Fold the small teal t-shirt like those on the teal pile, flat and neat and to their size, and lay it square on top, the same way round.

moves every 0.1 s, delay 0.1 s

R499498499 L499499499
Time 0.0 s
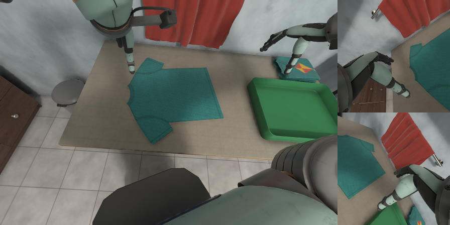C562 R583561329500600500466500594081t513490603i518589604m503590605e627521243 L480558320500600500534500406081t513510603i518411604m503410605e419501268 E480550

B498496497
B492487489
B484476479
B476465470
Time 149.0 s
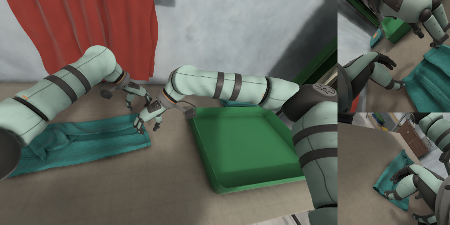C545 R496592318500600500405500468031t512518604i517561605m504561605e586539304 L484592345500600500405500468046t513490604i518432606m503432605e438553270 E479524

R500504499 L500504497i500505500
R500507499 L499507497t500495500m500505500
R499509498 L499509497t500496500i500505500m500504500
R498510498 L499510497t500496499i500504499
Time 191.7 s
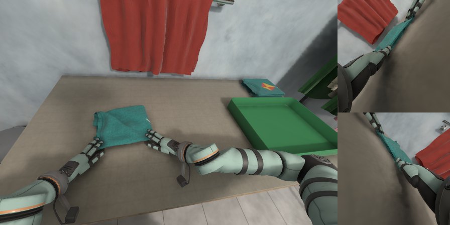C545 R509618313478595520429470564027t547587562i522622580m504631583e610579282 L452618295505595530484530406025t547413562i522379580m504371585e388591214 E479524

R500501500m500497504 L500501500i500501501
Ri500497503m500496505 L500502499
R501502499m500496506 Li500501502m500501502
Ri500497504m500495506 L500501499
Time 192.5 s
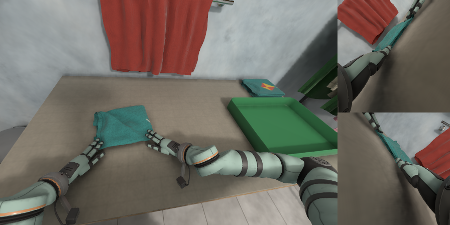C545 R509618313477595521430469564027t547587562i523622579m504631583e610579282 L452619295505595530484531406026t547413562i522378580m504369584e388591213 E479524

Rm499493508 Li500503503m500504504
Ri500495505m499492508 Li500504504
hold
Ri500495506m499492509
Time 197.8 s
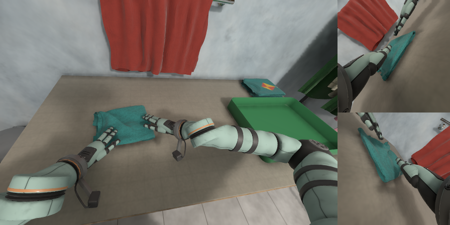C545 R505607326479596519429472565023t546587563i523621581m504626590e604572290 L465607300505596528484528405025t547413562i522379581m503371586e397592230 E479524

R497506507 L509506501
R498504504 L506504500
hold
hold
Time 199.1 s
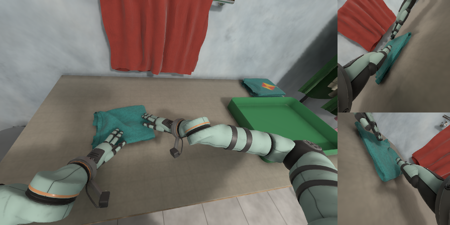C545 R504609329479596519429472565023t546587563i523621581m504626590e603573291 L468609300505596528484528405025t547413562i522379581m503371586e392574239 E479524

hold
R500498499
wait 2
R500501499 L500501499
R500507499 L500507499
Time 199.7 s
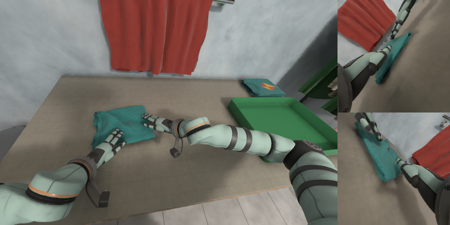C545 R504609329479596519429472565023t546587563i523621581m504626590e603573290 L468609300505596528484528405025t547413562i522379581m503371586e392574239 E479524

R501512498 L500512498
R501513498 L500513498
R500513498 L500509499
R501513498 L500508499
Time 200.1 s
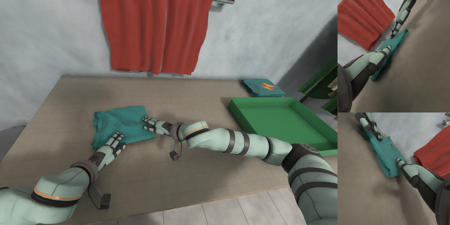C545 R504614328479596519429472565023t546587563i523621581m504626590e603576289 L468614300505596528484528405025t547413562i522379581m503371586e393577238 E479524

R501511498m500503496 L500508499
R501508499i499500501m500502497 L500505499
R500504500m500501497
Ri499498503 Li500502501m500502502
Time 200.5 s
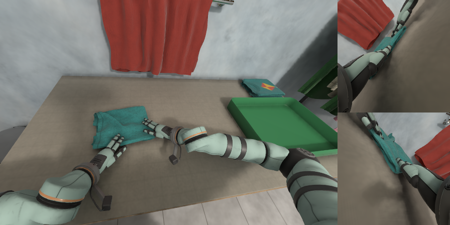C545 R504619329478596520429470564027t546587562i523623579m504631583e603580288 L468617301505596528484529406026t547413562i522378580m503370584e393579237 E479524

Ri499498502 L499501499
Rm499499499 L499502499i500502502m500503503
R500502499m499499499
Rm499499499 Li500502503m500504504
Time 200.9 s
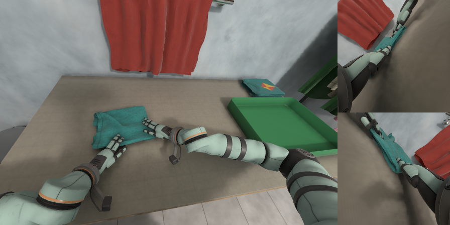C545 R504619329478595520429470564027t546587562i522622580m504631583e603580288 L468618300505596529484529406026t547413562i522378579m504369583e393580237 E479524

Rm500499499 Li500503504m500504505
Rm500499498 Lm500505505
Ri500498500m500500497 Li500504504m500505506
R501500500m500500497 L500497499
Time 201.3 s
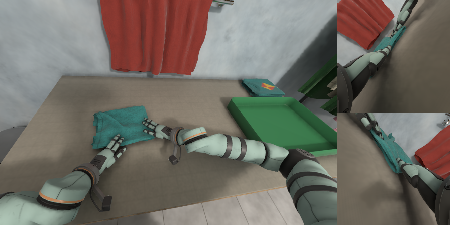C545 R504619328478595520429470564027t546588562i522622579m503632581e603580288 L468618301505596529484529406026t547413562i522379580m504370583e393580237 E479524

R500495500m500499499 L499490499m500505506
R500489500i500496503m500498501 L499483500i500503503m500505506
R500485500i500495504m500498503 L498479501
R499483500i500497503m500498504 L497479502i500499500m500499499
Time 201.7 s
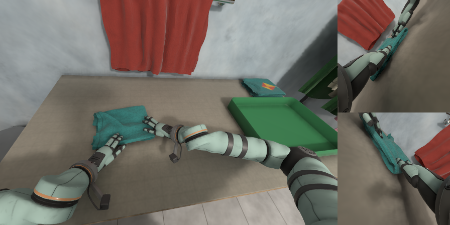C545 R504616328479596519429472565025t547587562i522620580m504630580e603578288 L468613300505596528484528405022t547413562i522382583m504374589e392577237 E479524

R499483501i500500502m500499505 L495482503i500498498m500497497
R499484502500500499500m500498504 L491485506i500498498m500497496
R498486502m500498504 L485487510m500498497
R496488505i500501499m500499501 L480489513i500499499e490483495
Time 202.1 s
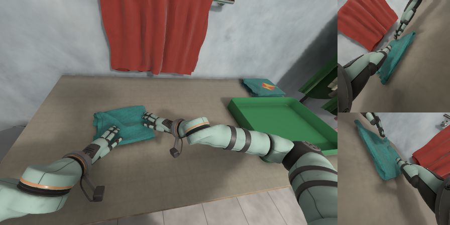C545 R504610329480596519429472565024t547587562i522619583m504629585e602574290 L464606303505596528484528405024t547413562i522380582m504372587e391572238 E479524

R494489510i500502499 L476492516e490484493
R494491514 L475494518e492488493
R493493516 L477496518e494491495
R493496516 L479499517e496494497
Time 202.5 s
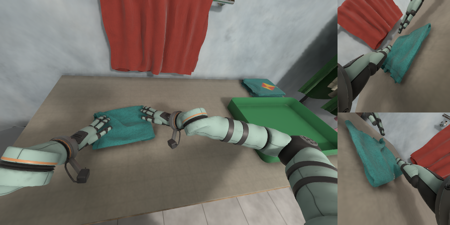C545 R501606335480596518429473565025t547587562i522621581m504629586e599571294 L453603312505596528484528405025t547413562i523379581m504371585e386564234 E479524

R494499514i500501498 L481501516e498497498
R495501512 L484503515e500499499
R496503511 L486505514e501501501
R496504509i500501499 L488505512e502502502
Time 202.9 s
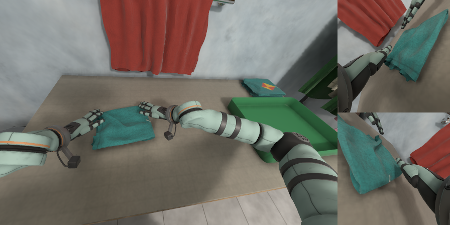C545 R499606341480596518429473565025t547587562i522620582m504629585e596572296 L446605318505596528484528405025t547413562i523379581m504371585e385563234 E479524

R496504508 L490505511e502503502
R497502506 L493504508e502503502
Ri500501498 L496502503e501502502
R500499499
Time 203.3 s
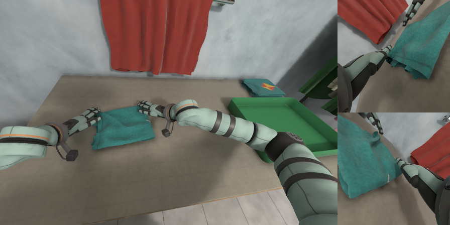C545 R497608344480596519429473565025t547587562i522621581m504629585e593573296 L442607323505596528484528405025t547413562i523379581m504371585e385563234 E479524

hold
Ri500501499 L501498498
hold
hold
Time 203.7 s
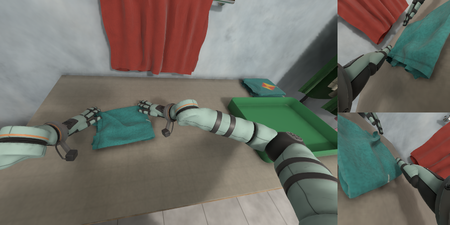C545 R497608344480596519429472565025t547587562i522620582m504629585e593573296 L442607322505596528484528405025t547413562i523379581m504371585e385563234 E479524

Ri500502498
R500499498
hold
hold
hold
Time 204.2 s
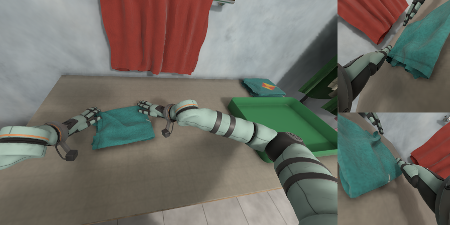C545 R497608344480596519429472565025t547587562i522621581m504629585e593573296 L442607322505596528484528405025t547413562i523379581m504371585e385563234 E479524

R501499499 L500499499
R501505499 L500504499
R501511499 L500510499
R500514499 L500513499
R501515499 L500514498
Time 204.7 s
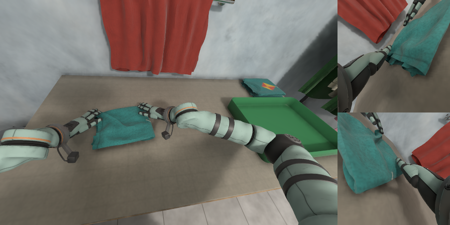C545 R497613344480596519429473565025t547587562i522621581m504629585e593575295 L442611322505596528484528405025t547413562i523379581m504371585e386566234 E479524

R501515498 L500514498
R501514498 L500514498
R501511498 L500510498
R501505499i501499501 L500505498
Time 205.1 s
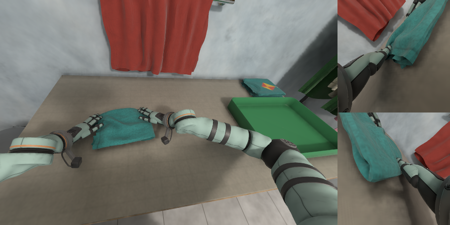C545 R498619344479596519429471564027t546588562i522624577m503630584e593579294 L442617322505596528484528405025t547413562i523379580m504371585e386570233 E479524

R501502500i501497503 Lm500500501
Rm501498503 L500501500i500502502
Ri501496504 L500501500i500502503
R501503499i501496503m500497503 L500502499i500503503m500502503
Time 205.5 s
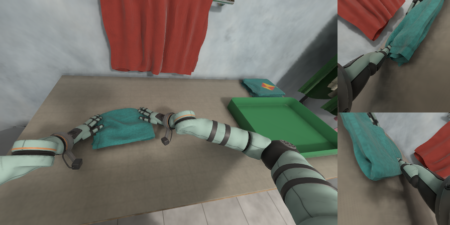C545 R498618344478596520429471564027t546588562i522623578m504630584e593579294 L442618322505596528484529406027t547413562i523378579m504370584e387571233 E479524

Ri501496503m500497504 Li500503504
Ri501496503 Li500504504
Rt501499501i501496503 Li500504505m500502502
Ri501497502
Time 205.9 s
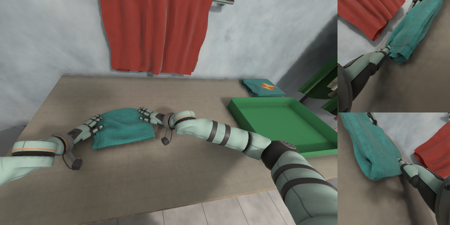C545 R498618344478596520429470564026t547588562i523623579m503630584e593580294 L442618322505596529484530406026t547413562i523378579m504370584e387571233 E479524

Ri501497501 Li500504505
Rt500499501i501498500 Li500505505
hold
Ri501496503m501497503 Li500505505m499501500
R501499499t500499502i500494506 L500498499m499501499
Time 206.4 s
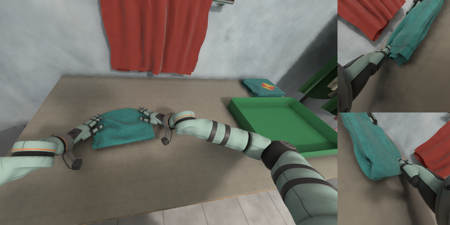C545 R498619344478596520429471564027t547587562i523623576m503631584e593580294 L442618322505595529484530406026t547413562i523379580m504370585e386571233 E479524

R501494499i500495506m501495504 L500493500m500501499
R500489499i500496506m500495505 L501488500m500501499
R499484499i500499502 L501484500m500500497
R498482499i500498503m500499501 L501482500m500498497
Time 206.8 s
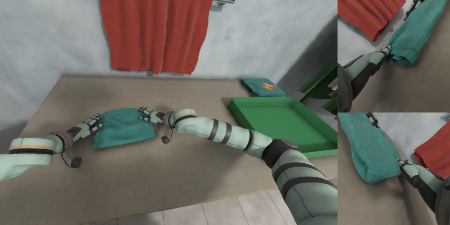C545 R498615344479596519429472565024t547586564i523620581m504626588e593577295 L442615322505596528484529406023t547413562i522382584m503373588e386568233 E479524

R498483499t500501499i499499502m500502498 L502482500i500498498m500498497
R495485499i499501501m500503497 L505484502i500497497m500499499
R492487498 L508487503i500497497
R488490496i500501499m500502498 L512489503501500500500i500498498m500501501
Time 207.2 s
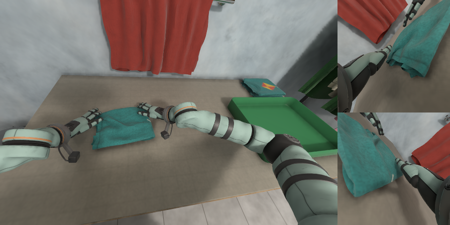C545 R496609344480596519429472565025t547587563i522620582m504627587e592574297 L444608323505596528484528405024t547413562i523381583m503371585e387565235 E479524

R484493495 L515492504
R484497495 L515496504
R486501495 L514501503
R488503496i500499500 L512504502
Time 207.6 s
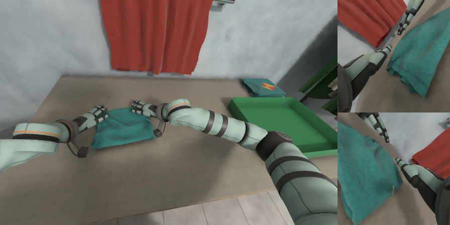C545 R489607342480596519429473565024t547587563i522618584m504629585e586576299 L450606325505596529484529406025t547413562i523380582m503371585e390567239 E479524

R490504496i500502497 L510505501
R494503497 L507503500
hold
R500499499 L501499499
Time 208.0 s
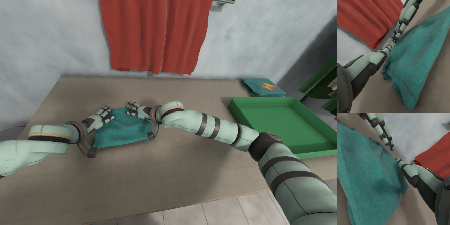C545 R486609341480596519429473565024t547587563i522617585m504629585e583578299 L453608326505596529484529406025t547413562i523380582m503371585e392569241 E479524

hold
hold
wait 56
R500501498 L500501499
R501506497 L500507499
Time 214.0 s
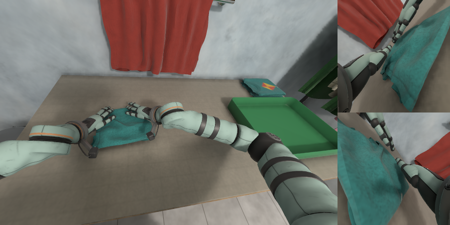C545 R486610341480596519429472565024t547587563i522618585m504629585e583578299 L453608326505596529484529406025t547413562i523380582m503371585e392569241 E479524

R502511497 L501512498
R502513497 L500513498
R501512496 L500513498
R501512496i500499500 L500513498
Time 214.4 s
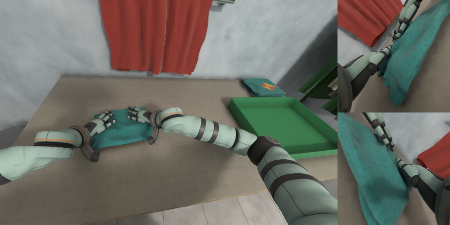C545 R486616340480596519429472565025t547587563i522619583m504629585e584581297 L453615326505596529484529406025t547413562i523380581m503371585e393573240 E479524

R501511496i501500500 L500510498
Ri502500499 L500503499
R500503499i503500499m500499502 L500500500
Ri503498501 L500501500m500502503
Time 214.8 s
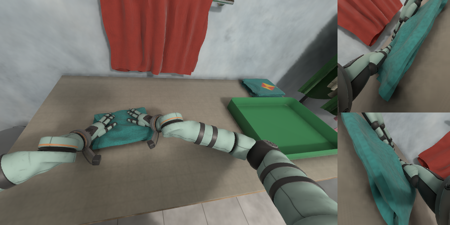C545 R486618340479596520429471565027t547587563i521623579m503631583e584584296 L453617326505595529484530406026t547413562i522378580m503370583e393575240 E479524

R500502499i503498501m500497503 L500502499
Ri503498501m500497504 Li500502502m500503504
Ri503497501m501497503 L499501500
Ri504497501m501497503 Li500503503m501504505
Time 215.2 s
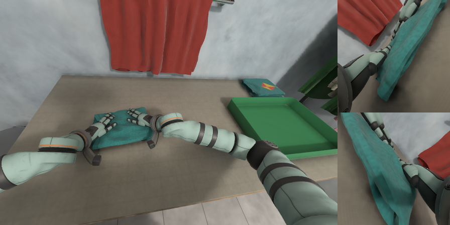C545 R486618340478596520430471565027t547587563i521623579m503630584e584584296 L453618326505595530484530406026t547413562i522378580m503369584e393576240 E479524

R500502499i504497501m501496504
Ri503497501 Li500503504m500504505
Rt499500500i502497502m501497502 L500501499m500505505
R500500498i501497503m501497502 L500499499
R500496498i500497504m501497502 L500494499i500503504m500505505
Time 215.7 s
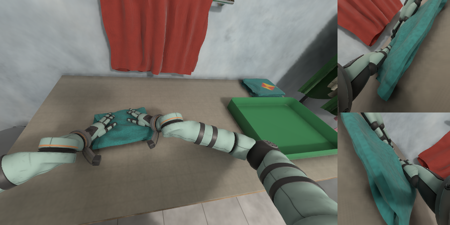C545 R486618340478596520430471565026t546587562i524621577m503630585e584584296 L453618326505595530484531406026t547413562i522379581m504370585e393576240 E479524

R500491499m502497501 L500489499
R500486499i500497505m502497501 L500486499
R501483499t501500500i499497505m502498498 L500483499i500501501
R500481498i499499503m500501498 L500481499i500498498m500499499
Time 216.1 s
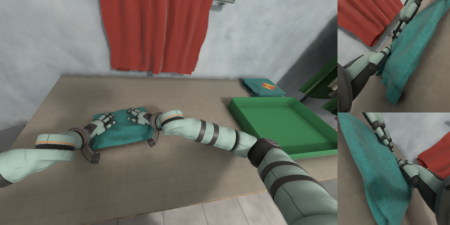C545 R487614339480596519429472565023t546587562i524619581m505626587e584580297 L453613325505596529484529406022t547413562i522381584m504374589e392572240 E479524

R500481499i498500501m499501500 L500481499i500498497m500497497
R500481501499501500500i499502499 L500481500499499500500
R500480503498502499500i499502498 L499481503497498500500i500498498
R499480507497504497500m500501500 L497480509495496501500i500498498m500499499
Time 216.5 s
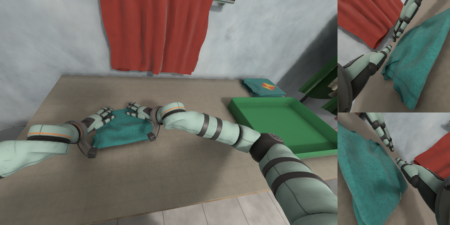C545 R487606340480596518430473566024t547587563i523619583m504627587e584576299 L453605326504596528485528405024t547413562i522381584m504372587e392567242 E479524

R497480512496506495500 L496480513494493501500
R497481516494508494500m500502499 L495481516492492501500i500498498
R497483517493508494500 L494483517491491501500
R497485515494508495500 L494486516491491500500e515482518
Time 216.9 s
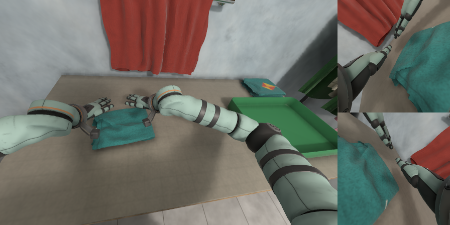C545 R486599345488598513434482573025t547587563i522620581m504629586e579570303 L451599331501598519493519402025t547413562i522379581m504371586e395561247 E479524

R497488513494508495500 L495489514492492500500
R497491512494507495500 L497491512492493500500
R497494511495507496500 L497493510493494500500
R498495510495507496500 L496495510494494500500
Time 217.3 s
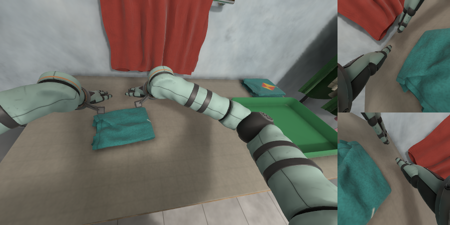C545 R485595351497600504442495581025t547587563i522620581m504629586e570564306 L449594337500600505505505400025t547413562i522379581m504371586e402555254 E479524

R498495508495506496500 L497496509494494500500
R498496507495505497500 L498496508494495499500
R498497506496504497500 L499497506495495499500
R498497505496504498500 L499497505496496500500
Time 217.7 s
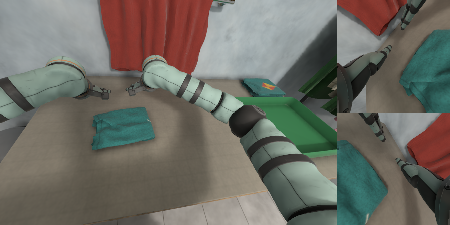C545 R484593356503600495450506587025t547587563i522620581m504629586e561560308 L448593342501600494515494401025t547413562i522379581m504371586e409551260 E479524

R499497504497503498500 L499498504497497500500
hold
L500498499
L500498498500500500500
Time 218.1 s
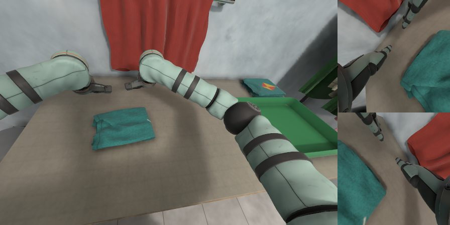C545 R483593357505599491453510588025t547587563i522620581m504629586e559559308 L447593343502600491518490402025t547413562i522379581m504371586e411551261 E479524

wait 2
Lt502501501i500502502
Lt514514508i499508508m500505504
Lt518538524i497518516m500516513
Lt503562537i496521516m500526517
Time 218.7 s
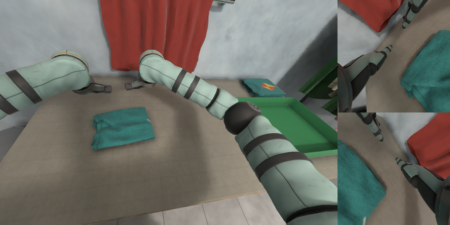C545 R483593357505599491453510588025t547587563i522620581m504629586e559559308 L447593343502600490518490402027t554419566i522385588m504374588e411551261 E479524

Lt469578536i497522514m500533515
Lt453564523
Lt457540508i499509504m500515503
Lt476522498
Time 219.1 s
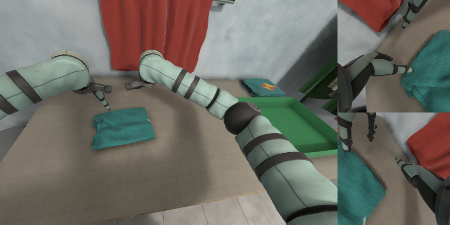C545 R483593357505599491453510588025t547587563i522620581m504629586e559559308 L447593343502600490518490402070t539489605i518407603m504405605e411551261 E479524

hold
Lt495506498
Rt501499500i500499501m500501498
Rt514487508i499493508m500499502
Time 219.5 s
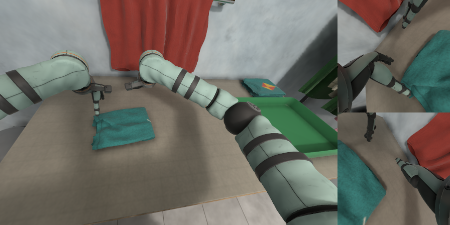C545 R483593357505599491453510588025t547587563i522620581m504629586e559559308 L447593343502600490518490402081t514510604i518411604m504410605e411551261 E479524

Rt519463523i497484515m500488510
Rt504438537i496476519m499470518
Rt470422537i497476516m499468516
Rt450431522i498484509
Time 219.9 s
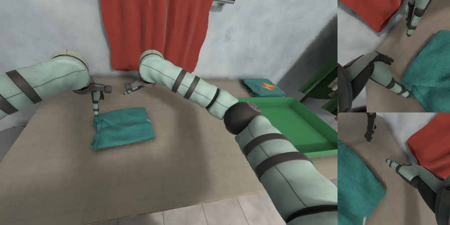C545 R483593357505599491453510588047t563547589i519603598m504610600e559559308 L447593343502600490518490402081t513510603i518411604m504410605e411551261 E479524

Rt459460508i499490504m500488503
Rt475479498m500493501
Rt490491498i500498501
Rt495494498m500497500
